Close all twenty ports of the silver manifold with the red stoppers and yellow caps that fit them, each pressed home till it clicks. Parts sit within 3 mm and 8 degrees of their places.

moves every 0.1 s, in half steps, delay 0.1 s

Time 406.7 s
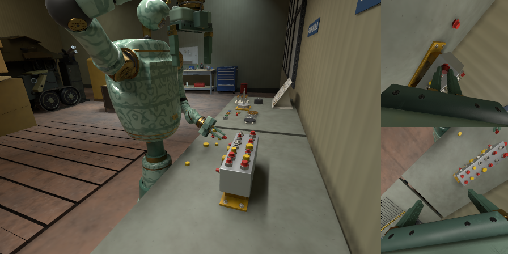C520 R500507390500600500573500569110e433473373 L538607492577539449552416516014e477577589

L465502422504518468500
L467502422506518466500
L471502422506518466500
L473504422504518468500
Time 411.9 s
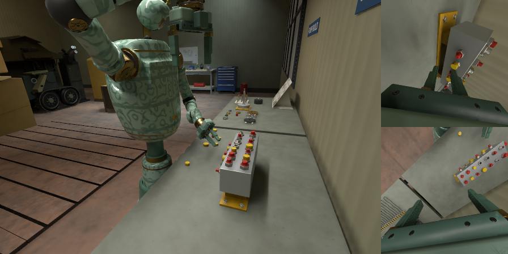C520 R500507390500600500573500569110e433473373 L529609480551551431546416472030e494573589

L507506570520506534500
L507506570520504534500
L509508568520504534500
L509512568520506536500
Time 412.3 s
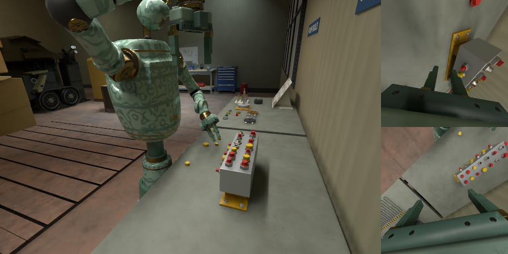C520 R500507390500600500573500569110e433473373 L530610495533571438563435459030e506561600

L509514568520506536500
L509516568520504534500
L509518568520504534500
L512522566520506534500
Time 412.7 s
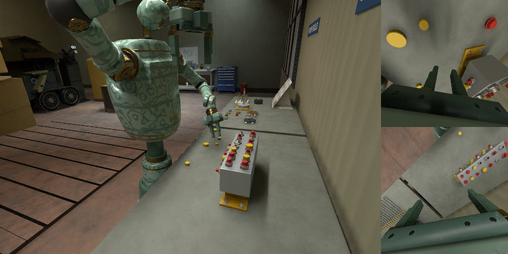C520 R500507390500600500573500569110e433473373 L531613509511585448575459449030e515548606

L512526564520506534500
L510534556520504532500
L508536542516504530500
L506534526514504524500
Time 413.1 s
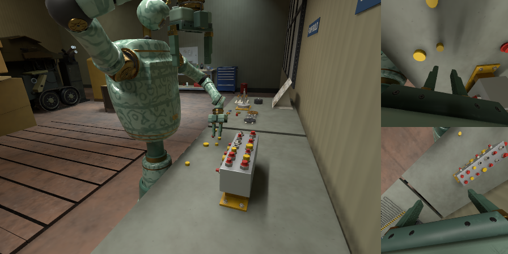C520 R500507390500600500573500569110e433473373 L533618522488591460580485442030e519541607

L504528512510502516500
L502516504
L500506502502500502500
hold
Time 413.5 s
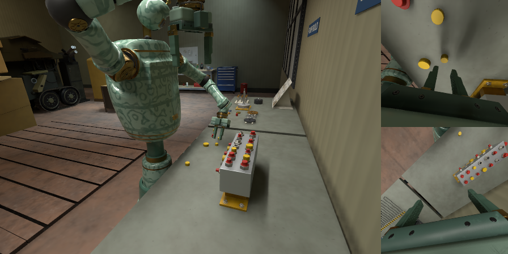C520 R500507390500600500573500569110e433473373 L534624525476591467580500440030e521544604

hold
L498518506
L496534508
L496538506
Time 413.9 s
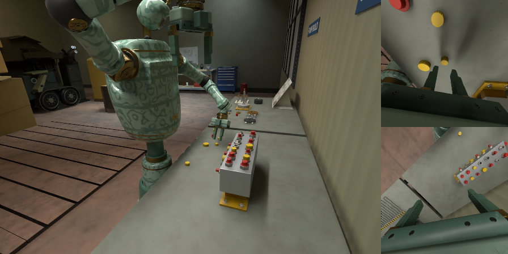C520 R500507390500600500573500569110e433473373 L533627526475591468580500440030e521544603

L500530502
L500522502
L500514500
hold
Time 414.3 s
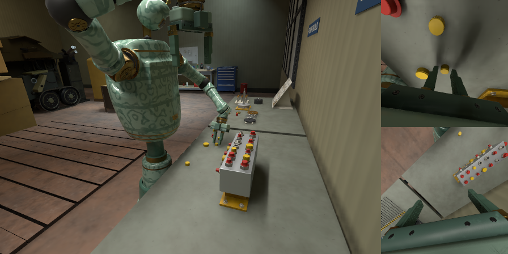C520 R500507390500600500573500569110e433473373 L533633527475591467580500440030e520547602

L500502500
L500500500500500500469
L498500500
hold
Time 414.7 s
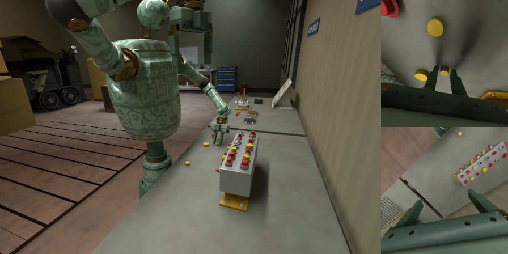C520 R500507390500600500573500569110e433473373 L533633527475591467580500440019e520548601

hold
L500496500
L500484500
L502466500500500496500
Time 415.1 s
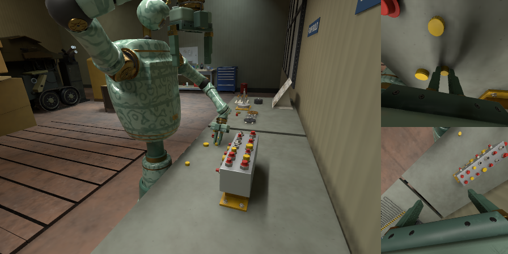C520 R500507390500600500573500569110e433473373 L533633527475591467580500440019e520548601

L506446498496500486500
L512430492490500478500
L522420480486500470500
L530418466486500466500
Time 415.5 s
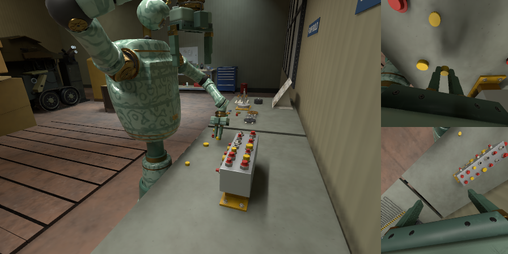C520 R500507390500600500573500569110e433473373 L535621525487592463579488440019e519542606

L526434446486500466500
L519450424486500466500
L505470410486500464500
L491482406486500464500
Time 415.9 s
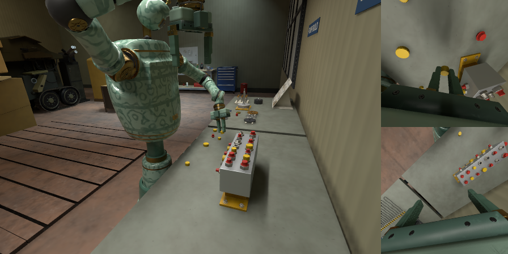C520 R500507390500600500573500569110e433473373 L540608512509588454573462442019e520541607

L479492404484500464500
L471496404484498462500
L467498404486498462500
L465500404486498464500
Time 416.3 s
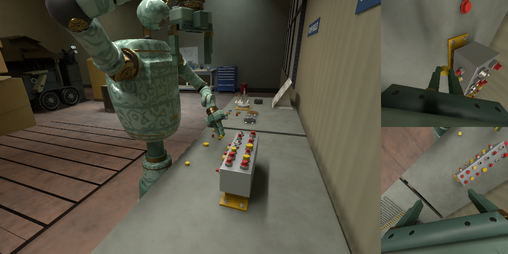C520 R500507390500600500573500569110e433473373 L536606492531577445559439448019e517555596

L463504404486500464500
L463504408486500464500
L463506408486498464500
L463506406486498464500
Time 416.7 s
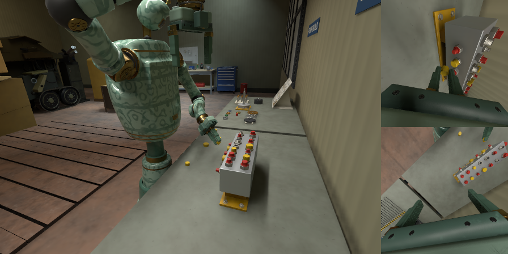C520 R500507390500600500573500569110e433473373 L529606472550560438541420456019e508571580

L463506406486500462500e453536416
L463508406486500462500e461526414
L465510406486500464500
L467510406486500466500
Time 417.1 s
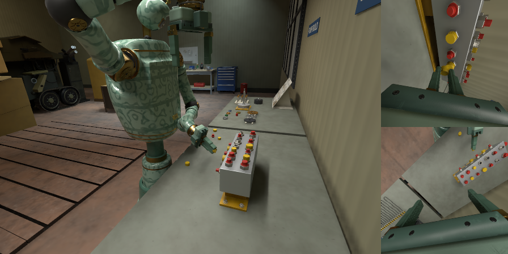C520 R500507390500600500573500569110e433473373 L521607451564538433518408465019e497580562

L475508410488502468500
L483508418490502470500
L496506438492500476500
L504506458496500484500
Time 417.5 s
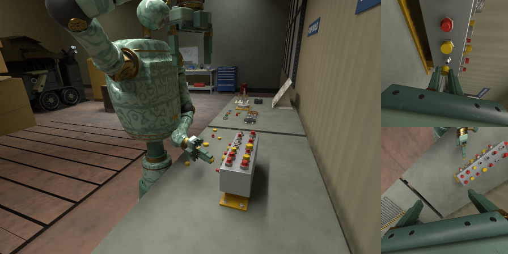C520 R500507390500600500573500569110e433473373 L517608433570515430496403475019e490581543

L506504480498502492500
hold
hold
hold
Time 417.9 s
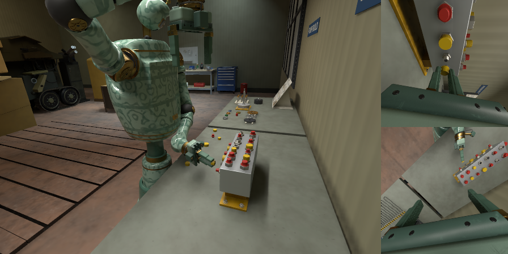C520 R500507390500600500572500569110e433473373 L518608429570510429490403476019e490579536

L504500500
L518500496
L534498492
L538498488
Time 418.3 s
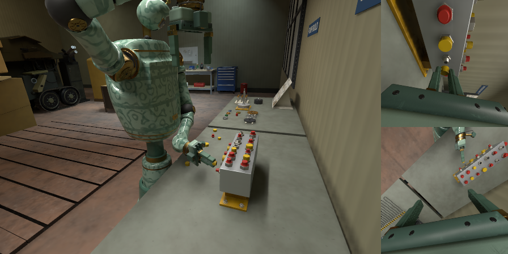C520 R500507390500600500573500569110e433473373 L520608429570510429490403476019e491579535

L536500488
L530500488
L526498490
L524498492
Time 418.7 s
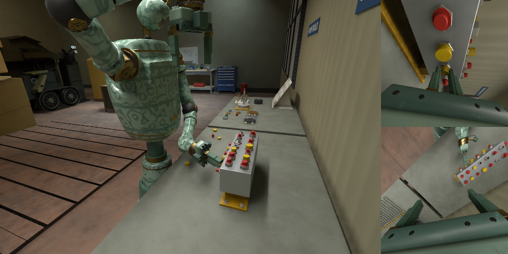C520 R500507390500600500573500569110e433473373 L527609426569511429490403476019e494577533

L526498490500498500500
L526498490
L526498490
L524498492
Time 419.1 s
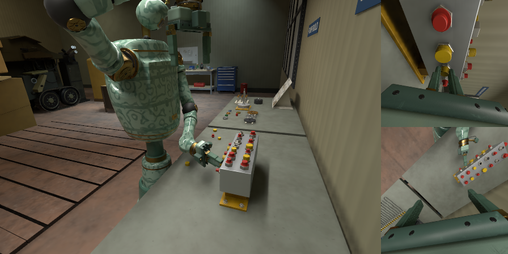C520 R499507391500600500573500569110e433473373 L527609426569511429491403476019e495577532

hold
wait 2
L506500498500498500500
L508498500
hold
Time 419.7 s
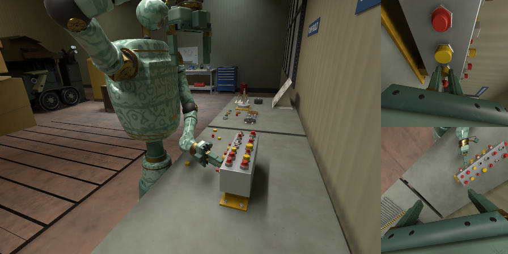C520 R500507391500600500573500569110e433473373 L527609426569511428491403476019e495577532

L506498500500498498510
hold
L502500500500498500500
hold
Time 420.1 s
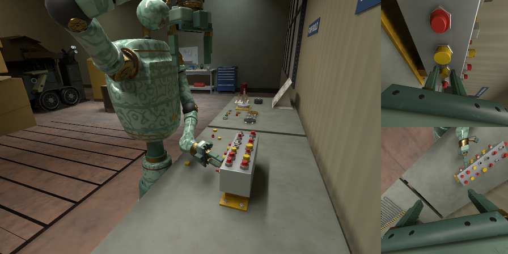C520 R500507390500600500572500569110e434473373 L528608426570510429490403476029e495577532

L492498504
L480498508
L472500514500500502500
L470500528504498510500
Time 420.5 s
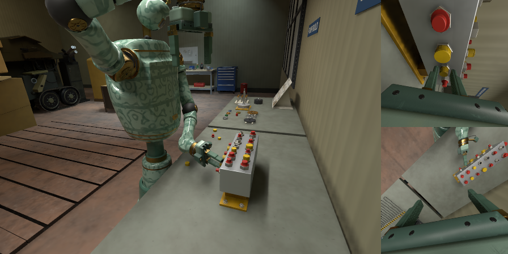C520 R500507390500600500573500569110e433473373 L526608426570511429490403476029e494578533

L472498542510498518500
L484496556514498526500
L498496566516496532500
L507494572518496534500
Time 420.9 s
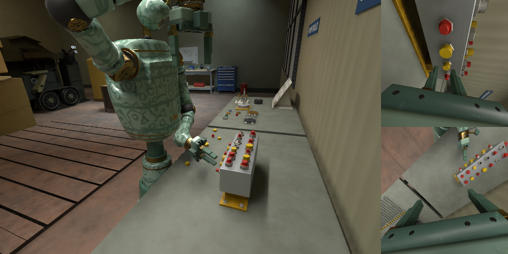C520 R500507390500600500573500569110e433473373 L521608435569524432503405470029e491581543

L513494574518496532500e514502564
L515496576516496532500
L519496576516496534500
L523496578518496534500
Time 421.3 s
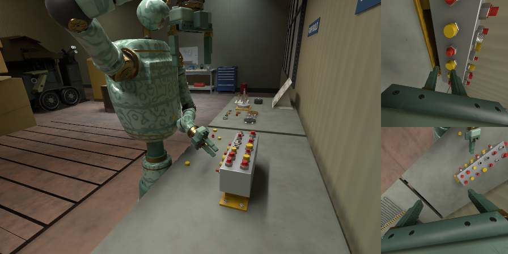C520 R500507390500600500573500569110e433473373 L524607450562548438526413458029e493582556

L525496582518498534500
L527496584518498534500
L529496588518496534500
L531496592518496534500
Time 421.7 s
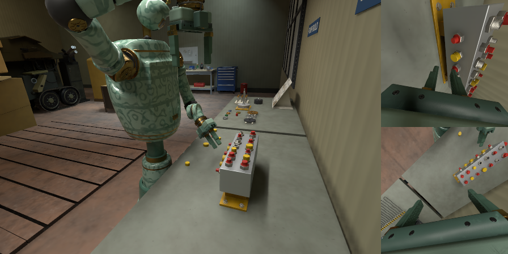C520 R500507390500600500573500569110e433473373 L529606467549569447547428449029e496579568

L533498596518496532500
L535500600518496532500
L535500604518496532500
L533500608518496532500
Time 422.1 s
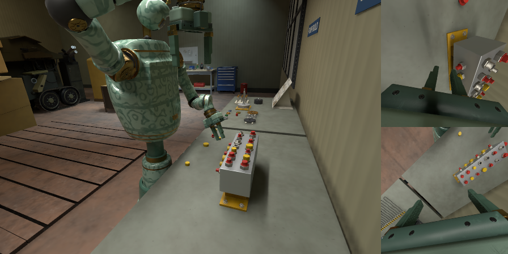C520 R500507390500600500573500569110e433473373 L535606487532585458563448442029e503574580

L529502610518496530500
L525502610516496528500
L521504612514496526500
L513506612512496524500
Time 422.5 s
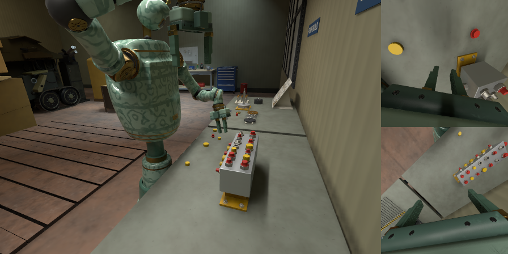C520 R500507390500600500573500569110e433473373 L541607510513594469573470439029e509563594

L507510614512496522500
L499512614510496518500
L491514610510498516500e478440562
L479520606508498514500e472442556
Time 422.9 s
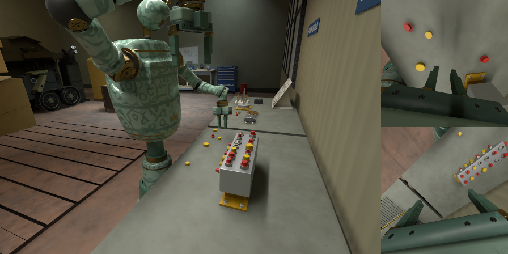C520 R500507390500600500573500569110e433473373 L543609534499597477578487439029e509549610

L469526600508498514500
L459536582506498510500
L456546560504498506500
L466548536504500504500
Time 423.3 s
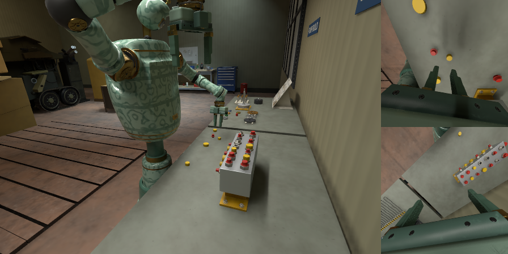C520 R500507390500600500573500569110e433473373 L537614554490598482580497440029e503537620

L480540516
L490524504502500502500
hold
hold
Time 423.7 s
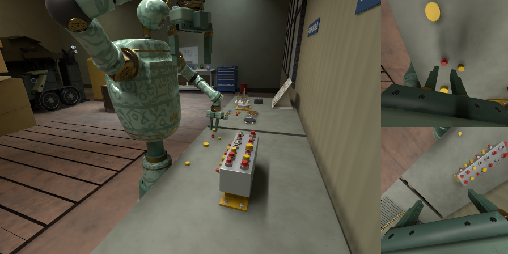C520 R500507390500600500573500569110e433473373 L532622559488598484580500440029e500538621

hold
hold
L498516498
L494532498
L494536500
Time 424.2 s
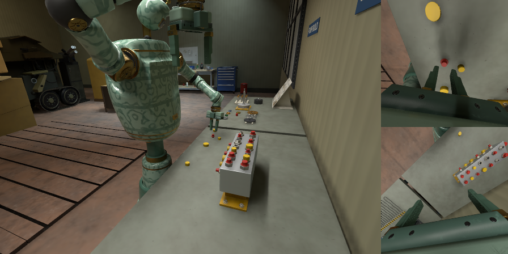C520 R500507390500600500573500569110e433473373 L532624559487598484580500440029e500539621

L496530500
L500522500
L502514500
hold
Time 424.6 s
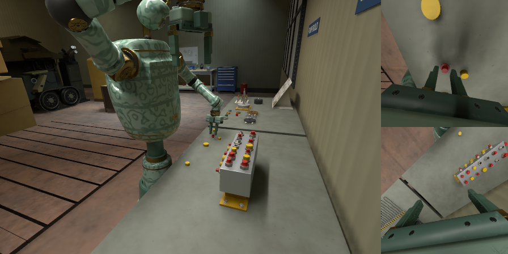C520 R500507390500600500573500569110e433473373 L531630559487598484580500440029e498544619

L500502500
L498500500498500500471
hold
hold
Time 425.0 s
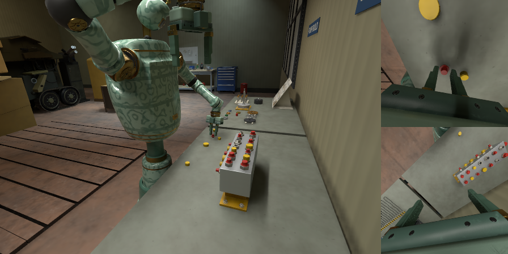C520 R500507390500600500573500569110e433473373 L531631559487598483580500440020e498544619

hold
L500498500
L500484500
L500466494500498500500
L502450474500496500500
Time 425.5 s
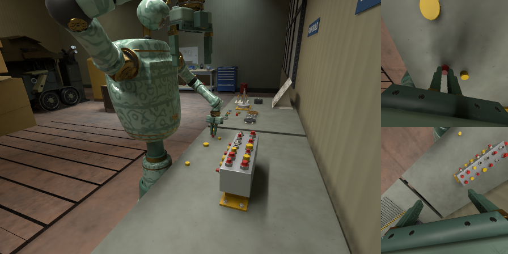C520 R500507390500600500573500569110e433473373 L531630559487598483580500440014e498543619

L506442448500492500500
L509442424500490502500
L509444410500488502500e528546456
L511446402500488502500
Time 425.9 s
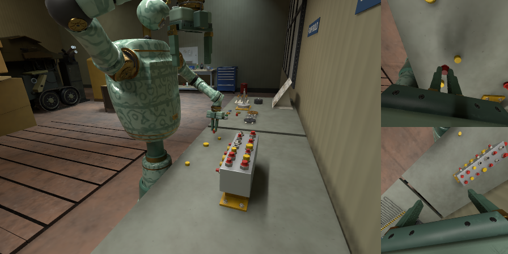C520 R500507390500600500573500569110e433473373 L532619549489598482583500444014e502543617

L511448400500488500500
L511448400500488500500
L511448400500488500500
L511448400500488502500
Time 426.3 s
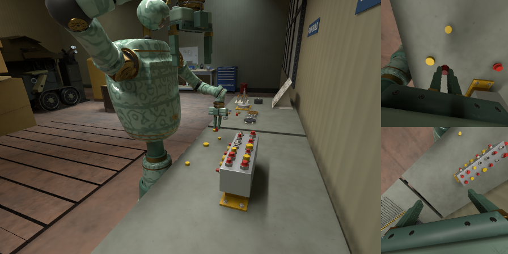C520 R500507390500600500573500569110e433473373 L535608528490598482588500452014e511553604

L511450400500488502500e555520410
L511450400500488500500e553514404
L511452398500488500500e551504402
L513456398500486500500e549494400
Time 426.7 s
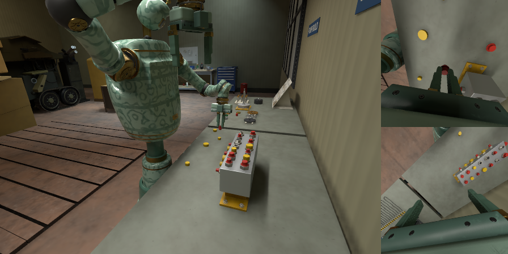C520 R500507390500600500573500569110e433473373 L537597507492598481592500461014e523557585

L513460394498486500500e543490398
L511464394498488500500e535486398
L511466394498488500500e527482394
L511470394498486500500e517480394
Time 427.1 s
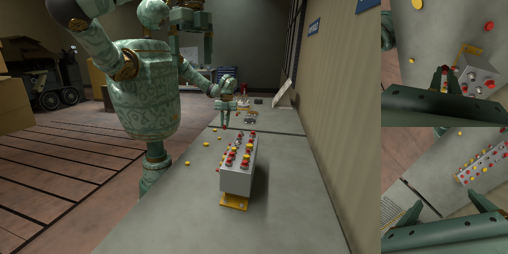C520 R500507390500600500573500569110e434473373 L540589485493598480595500469014e532555564

L511474392498486500500e509478392
L513476390498488500500e501476392
L513480390498488500500e491476392
L511488398498488498500
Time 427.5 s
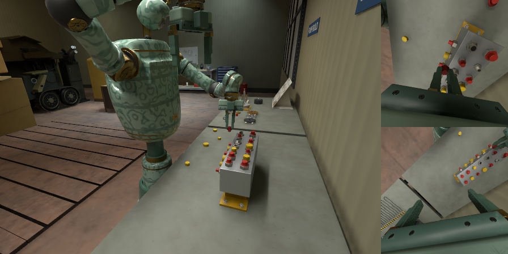C520 R500507390500600500573500569110e433473373 L542583462495598480598501479014e535550541

L511496408498488498500
L509506432498490498500
L504512454
L502512478498496500500
